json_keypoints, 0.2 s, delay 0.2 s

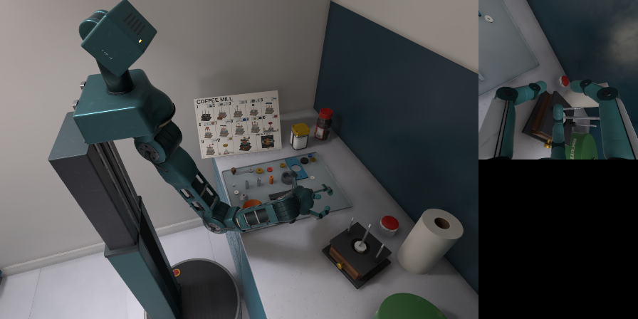R 585 -101 193, 89 16 -42, 35 -83 43, 45, tips 0 -31 153, 27 16 153, -26 15 152. Base. Camera 191 -666 991, 13 72 -68, 98 -21 -4
{"arm": {"points": [477.8, -119.5, 243.6, 573.7, -73.9, 178.9, 596.4, -127.7, 207.1], "thumb": [0.0, -30.7, 152.7], "index": [27.0, 15.6, 152.6], "middle": [-26.3, 15.2, 152.2]}, "base": [0.0, 0.0, 0.000]}

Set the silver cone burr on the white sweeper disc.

{"arm": {"points": [459.7, -107.1, 218.5, 553.4, -55.3, 155.3, 581.5, -97.1, 195.7], "index": [26.6, 15.7, 152.5], "middle": [-26.6, 14.8, 152.2]}}
